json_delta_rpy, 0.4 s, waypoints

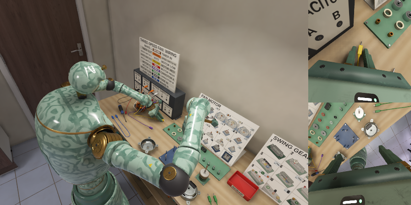R 401 -402 310, 0 1 -100, -47 -88 -1, 110. L 617 29 16, 38 -53 -76, -81 -59 0, 22. Base. Camera -72 -697 932, 51 61 -60, 79 -62 4

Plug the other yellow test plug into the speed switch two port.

{"right": {"position": {"x": 0.4, "y": 0.0, "z": 0.0}}, "left": {"position": {"x": -0.4, "y": -0.1, "z": -1.5}, "rotation": {"roll": 0.1, "pitch": 0.5, "yaw": 0.0}, "grip": 0.00}, "base": {"forward": 0.3, "left": 0.0, "turn_left": 0.0}}
